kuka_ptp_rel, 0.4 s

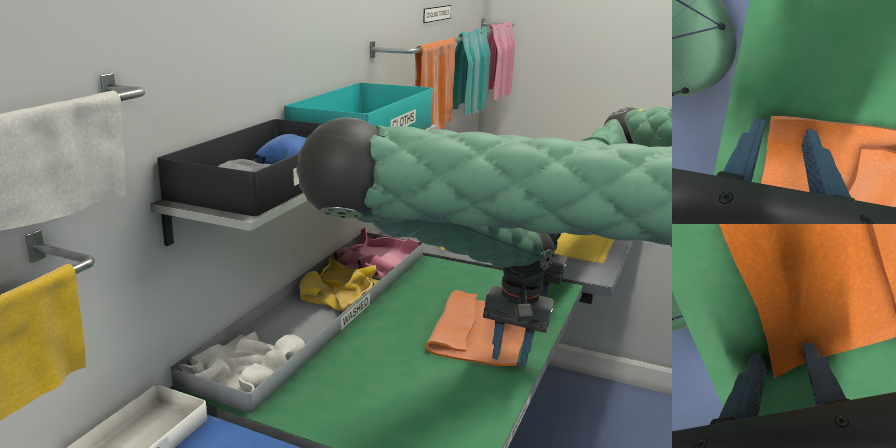R joints 70 56 -97 138 61 -83 173, 488 -186 19, 7 0 -100, 100 3 7, 38. L joints 98 26 -125 135 67 -65 28, 467 28 20, 7 0 -100, 99 8 7, 38. Torso joints 652. Base. Camera 206 1148 684, 46 -82 -34, -88 -48 -1

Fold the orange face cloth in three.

R: PTP_REL {A1 -0.64, A2 -0.15, A3 -0.23, A4 -0.50, A5 -0.74, A6 0.39, A7 -0.15}
L: PTP_REL {A1 -0.65, A2 -0.09, A3 -0.30, A4 -0.44, A5 -0.68, A6 0.12, A7 0.01}
